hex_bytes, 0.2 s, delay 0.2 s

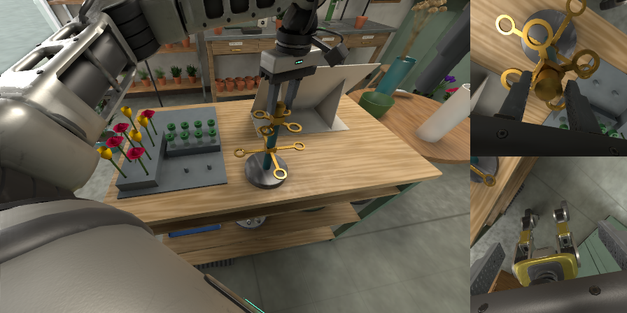R 227 62 122, 0 100 0, 87 0 -50, 110. L 108 221 364, 0 100 0, -89 0 -45, 39. Base. Head 30 48. Camera 485, 0 74 67, 100 0 0

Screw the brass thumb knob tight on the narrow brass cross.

8008008008008008000008008068007FD7FC2C5A4E800800800800800
